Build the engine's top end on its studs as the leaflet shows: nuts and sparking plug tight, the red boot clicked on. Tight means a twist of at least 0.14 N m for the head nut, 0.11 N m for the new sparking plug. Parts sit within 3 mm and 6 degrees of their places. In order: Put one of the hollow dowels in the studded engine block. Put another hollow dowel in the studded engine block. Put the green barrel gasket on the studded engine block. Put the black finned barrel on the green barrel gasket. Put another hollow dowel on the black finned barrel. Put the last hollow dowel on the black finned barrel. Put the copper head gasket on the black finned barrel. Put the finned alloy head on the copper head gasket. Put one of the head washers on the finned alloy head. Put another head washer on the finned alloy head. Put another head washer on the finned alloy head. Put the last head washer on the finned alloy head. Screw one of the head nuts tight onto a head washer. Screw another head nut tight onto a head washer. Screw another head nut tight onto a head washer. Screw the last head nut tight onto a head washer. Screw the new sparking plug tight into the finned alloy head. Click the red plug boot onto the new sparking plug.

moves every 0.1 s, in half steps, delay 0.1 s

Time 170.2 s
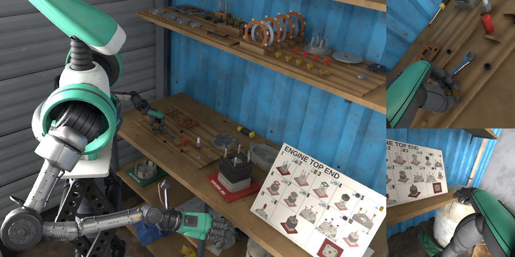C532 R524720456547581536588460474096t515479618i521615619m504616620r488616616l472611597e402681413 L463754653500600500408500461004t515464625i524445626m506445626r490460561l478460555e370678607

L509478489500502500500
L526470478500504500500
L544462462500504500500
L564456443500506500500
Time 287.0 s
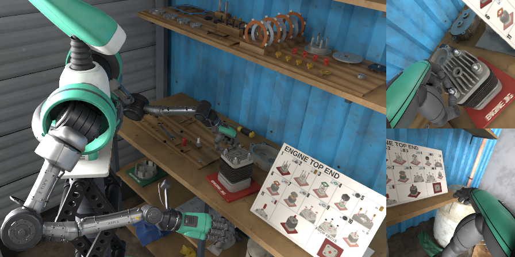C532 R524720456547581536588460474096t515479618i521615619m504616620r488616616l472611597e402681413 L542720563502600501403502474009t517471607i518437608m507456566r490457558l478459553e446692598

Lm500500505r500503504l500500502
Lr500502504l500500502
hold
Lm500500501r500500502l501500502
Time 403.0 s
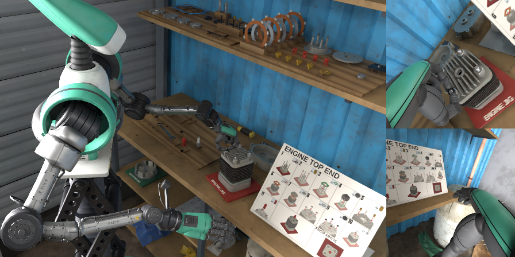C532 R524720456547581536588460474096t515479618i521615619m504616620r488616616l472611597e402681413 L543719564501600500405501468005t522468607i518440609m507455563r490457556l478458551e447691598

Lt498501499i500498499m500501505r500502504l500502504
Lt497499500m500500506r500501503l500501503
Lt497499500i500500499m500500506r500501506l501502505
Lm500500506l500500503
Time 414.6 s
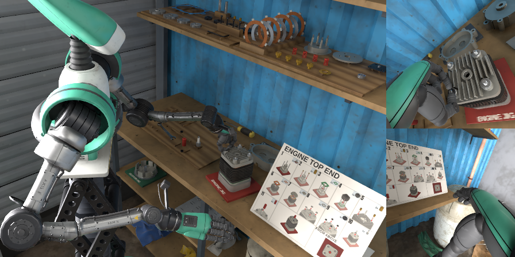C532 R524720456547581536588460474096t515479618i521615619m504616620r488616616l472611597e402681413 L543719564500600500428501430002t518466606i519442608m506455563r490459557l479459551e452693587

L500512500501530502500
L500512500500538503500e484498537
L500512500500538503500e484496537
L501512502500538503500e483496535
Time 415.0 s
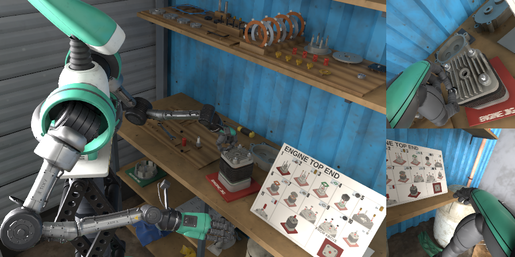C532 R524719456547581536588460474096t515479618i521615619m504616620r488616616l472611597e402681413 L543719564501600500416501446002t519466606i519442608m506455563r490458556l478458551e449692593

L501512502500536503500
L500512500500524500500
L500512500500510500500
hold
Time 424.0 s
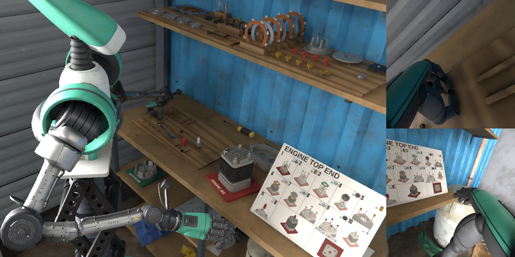C532 R524720456547581536588460474096t515479618i521615619m504616620r488616616l472611597e402681413 L458761695500600500570500429006t517468607i518438608m506456574r490460566l479461560e418687618

hold
L500502500t500498500i500505500
Lt500497500i500505500
Lt500500499i500501499
Lt500498498i500502498m500500498r500500498l500499498
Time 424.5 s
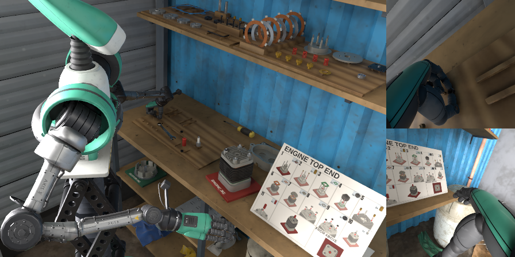C532 R524720456547581536588460474096t515479618i521615619m504616620r488616616l472611597e402681413 L458761695500600500571500429003t517467607i518442608m506456574r490460566l479461560e418687618

Li501503498m500500497r500500497l501500497
Lt501497499m500500497r500500497l501499497
Li501504499m500500497r500500497l501499498
Lt500497499m500500497r500500497l500500498
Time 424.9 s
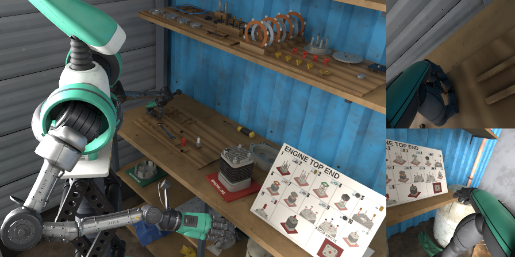C532 R524720456547581536588460474096t515479618i521615619m504616620r488616616l472611597e402681413 L458761695500600500571500429002t518466606i519442607m506456571r490460563l479461557e418687618

Lm500500497r500500497l500500498
Lm500500497r500500497l500500498
L500500500
L500496500m500500497r500499498l500499498
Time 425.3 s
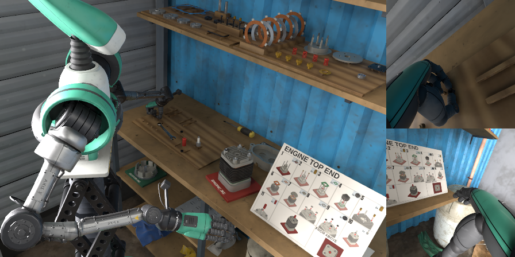C532 R524720456547581536588460474096t515479618i521615619m504616620r488616616l472611597e402681413 L458761694500600500571500429002t518466606i519442607m506456567r490460560l479460554e418687618

L500490500
L500484500
L502480499i500504498m500499499r500499499
L505482493500502500500
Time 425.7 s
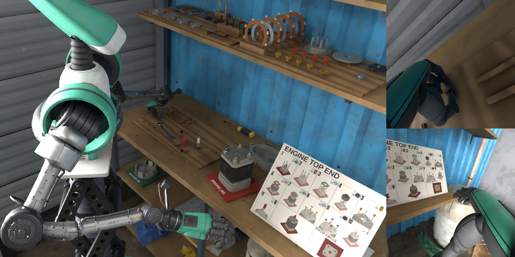C532 R524720456547581536588460474096t515479618i521615619m504616620r488616616l472611597e402681413 L458759694500600500570500429002t518466606i519442608m506456565r490459558l478459552e417687618

L514478483500508500500
L527472467500516500500
L543466448500526500500
L557462428500536500500
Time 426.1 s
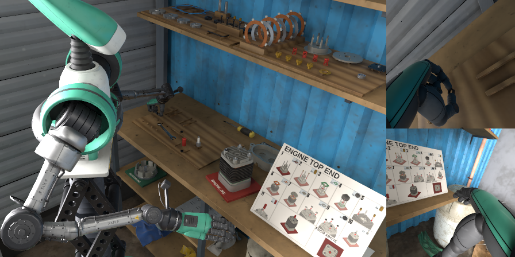C532 R524720456547581536588460474096t515479618i521615619m504616620r488616616l472611597e402681413 L462754689500600500564500423002t518466606i518442608m506455564r490458557l478459552e412688617

L568460413497544500500
L576460407497546500500e477504491
L577462406500548500500e485500497
L579464404500548500500e494500500
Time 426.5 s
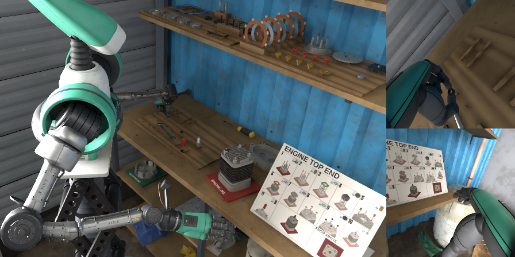C532 R524720456547581536588460474096t515479618i521615619m504616620r488616616l472611597e402681413 L477745671500600500538500407002t518466606i518442608m506455564r490458557l478459552e407690615

L579462404497548500500
L579460404497548500500
L576462404498548501500
L576462404498548501500
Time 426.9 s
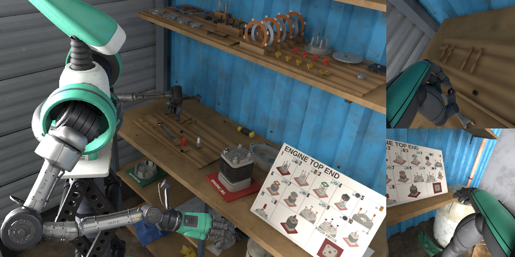C532 R524720456547581536588460474096t515479618i521615619m504616620r488616616l472611597e402681413 L491738654500600500508500400002t518466606i518442608m506455564r490458557l478459552e408690614

L579460404499548498500e534498506
L580460406499548498500e539496506
L579462407497548500500
L579462404497548500500
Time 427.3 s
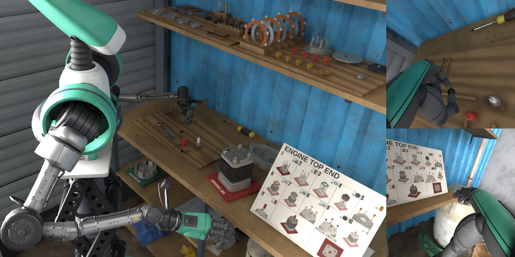C532 R524720456547581536588460474096t515479618i521615619m504616620r488616616l472611597e402681413 L509729631500600500470500405002t518466606i518442608m506455564r490458557l478459552e417690615

L579462404499548498500
L577460406500548500500
L577460406500548500500
L577462406497548500500
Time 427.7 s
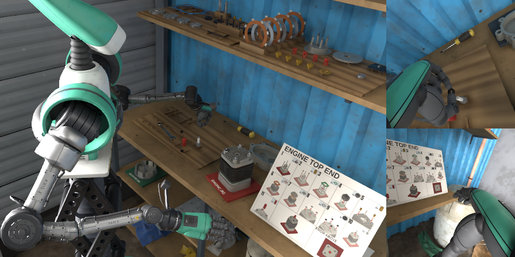C532 R524720456547581536588460474096t515479618i521615619m504616620r488616616l472611597e402681413 L523722613500600500442500418002t518466606i518442608m506455564r490458557l478459552e427690613

L577464406497548500500
L577466406499548498500e570486477
L579472404499548498500
L580480403499550498500
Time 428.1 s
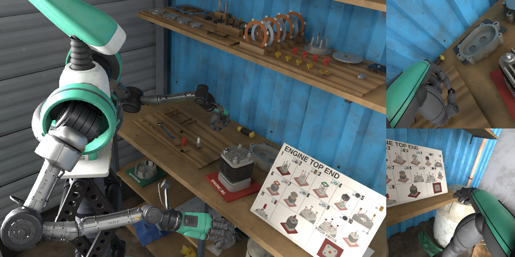C532 R524720456547581536588460474096t515479618i521615619m504616620r488616616l472611597e402681413 L539714593499600500418500443002t518466606i518442608m506455564r490458557l478459552e441689608

L580490403499550498500
L579498404499548498500
L571504411497544500500
L562508424499538498500
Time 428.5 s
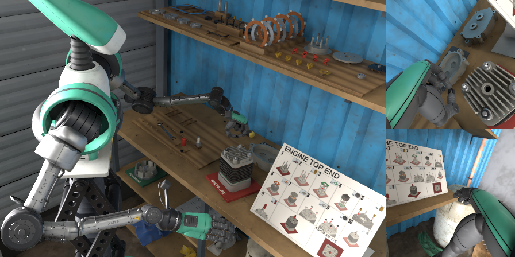C532 R524720456547581536588460474096t515479618i521615619m504616620r488616616l472611597e402681413 L555711572499600500403499476002t518466606i518442608m506455564r490458557l478459552e456685599

L546508446499528498500
L530508467499518498500
L515506484499508498500
hold
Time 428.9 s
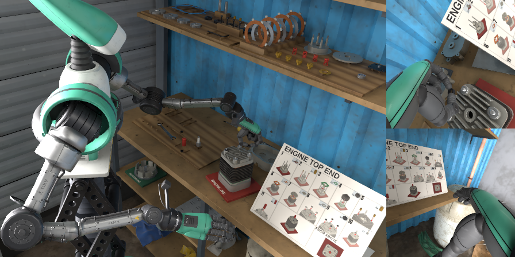C532 R525720456547581536588460474096t515479618i521615619m504616620r488616616l472611597e402681413 L566713559499600500400499499002t518466606i518442608m506455564r490458557l478459552e465681592

L500500500
hold
hold
L499508496499500498500
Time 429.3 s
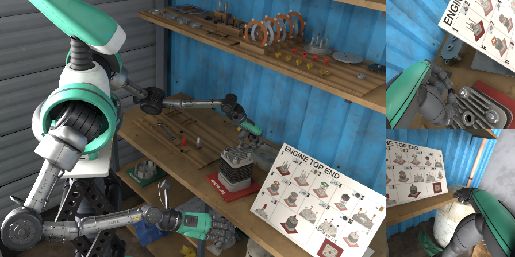C532 R524720456547581536588460474096t515479618i521615619m504616620r488616616l472611597e402681413 L566713559500600500400500499002t518466606i518442608m506455564r490458557l478459552e465681592

L499518490499502496500
L498522488
L498520491500500497500
L500510494
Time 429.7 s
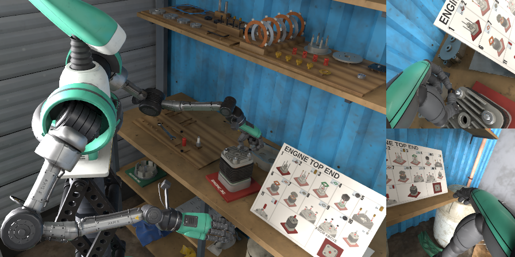C532 R524720456547581536588460474096t515479618i521615619m504616620r488616616l472611597e402681413 L566716557502600500400502500002t518466606i518442608m506455564r490458557l478459552e464682591

hold
L500500500
hold
hold
L501504502
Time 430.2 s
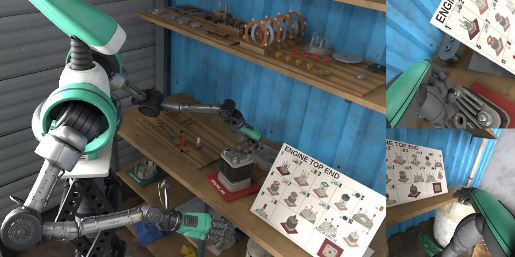C532 R524720456547581536588460474096t515479618i521615619m504616620r488616616l472611597e402681413 L566717557502600500400502499002t518466606i518442608m506455564r490458557l478459552e463683591

L503508503
L501510502
L501508502
L501498502
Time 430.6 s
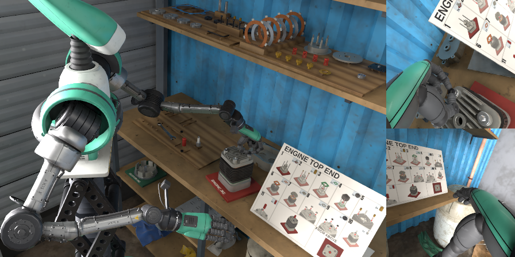C532 R524720456547581536588460474096t515479618i521615619m504616620r488616616l472611597e402681413 L566719557503600500400503499003t518466606i518443607m506455564r490458557l478459552e463683591

hold
hold
hold
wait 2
L501500502t500498500i500502499
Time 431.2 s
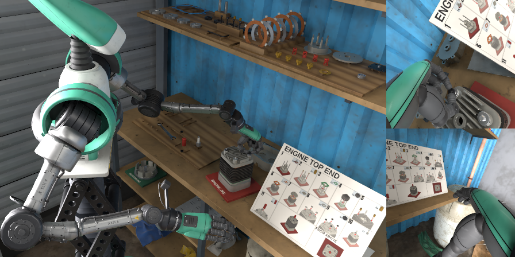C532 R524720456547581536588460474096t515479618i521615619m504616620r488616616l472611597e402681413 L566718557503600500400502499003t518467607i518442608m506455564r490458557l478459552e463683591

Lt500499500i500501500
Lt500501500i500499500
Lt500502500i500498500
Lt500502500i500497500
Lt500503500i500497500
Lt500503500
Li500498500
L493500504t500499500i499498500m500501505r500502503l500501502
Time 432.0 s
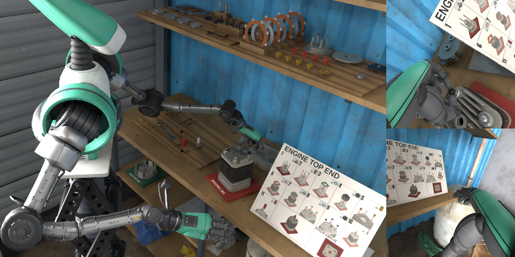C532 R524720456547581536588460474096t515479618i521615619m504616620r488616616l472611597e402681413 L567718557502600500400502499009t518471607i518439608m506455564r490458557l478459552e463683591

L481502511501500504500i499498500m500500506r500501506l501503503
L478504511m500500506l501501505
L489502496500500503500m500501505r500500504
L499500480l500500503
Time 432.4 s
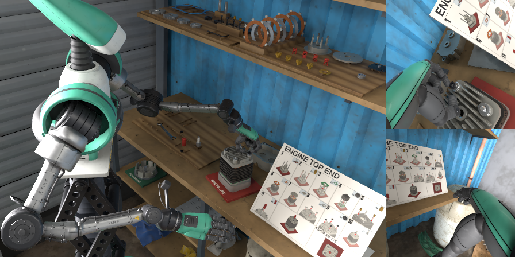C532 R524720456547581536588460474096t515479618i521615619m504616620r488616616l472611597e402681413 L563719559501600500400501499009t518470607i517435608m506456570r490459563l479461556e461684592

L498498470r500500502
L507500471l500500501
L533500483i501505498
L541498499
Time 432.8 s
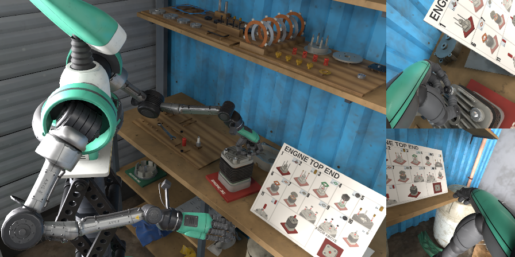C532 R524720456547581536588460474096t515479618i521615619m504616620r488616616l472611597e402681413 L566719554500600500400500499008t518470607i518436608m506457573r490460565l479461559e464682588

L523498515i500501500
L505500525m500499501
L504500533t498498499
L493500532t496497498
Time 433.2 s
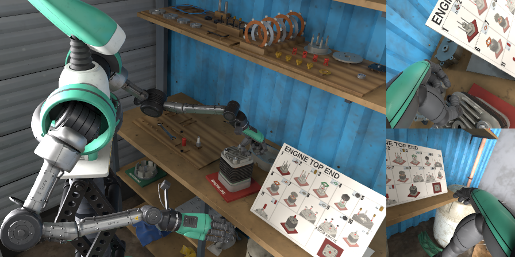C532 R524720455547581536588460474096t515479618i521615619m504616620r488616616l472611597e402681413 L569719555500600500400500500010t522472608i518437608m507457573r490459565l479461559e466681588

L470500526
L462502514t493495497
L478504493t497498499l500500501
L495500478t500500501
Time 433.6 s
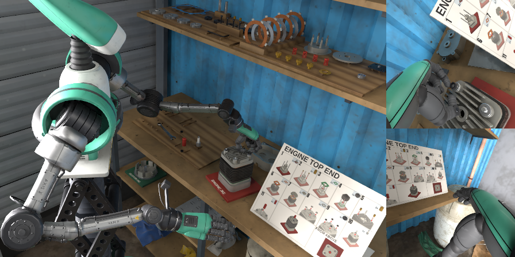C532 R525720456547581536588460474096t515479618i521615619m504616620r488616616l472611597e402681413 L563719559501600500400501499007t517469605i518436608m507456574r490459565l479461559e461684592

L497498469t501501501
L505498469i500501499
L531500481i501504498
L543498501
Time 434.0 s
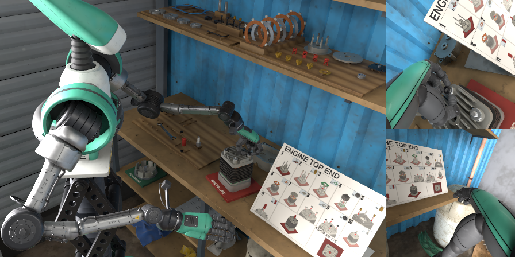C532 R525720456547581536588460474096t515479618i521615619m504616620r488616616l472611597e402681413 L565719554500600500400500499009t517469606i517435608m507456574r490459565l479461560e462684590

L523500515i500501500
L505500525
L504500533
L494502534t496498499
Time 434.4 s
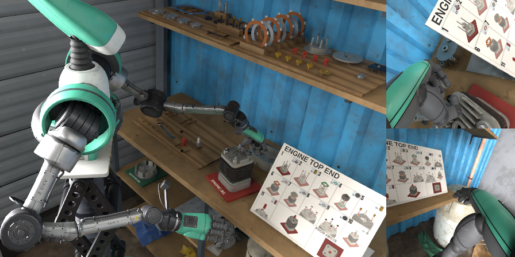C532 R524720455547581536588460474096t515479618i521615619m504616620r488616616l472611597e402681413 L569719555500600499400500500010t522471607i518437608m507456574r490459565l479461560e466681587

L468504527
L459504517t493496498
L476502494t496498499
L495500478t499500500
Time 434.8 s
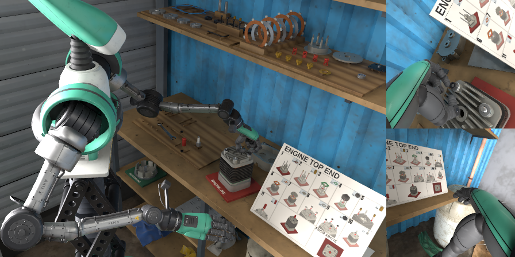C532 R525720456547581536588460474096t515479618i521615619m504616620r488616616l472611597e402681413 L563719559501600500400501499008t517469606i518436608m507456574r490459565l479461560e461684592

L497500469t501501501
L507500468
L531500481t501500500
L543498501
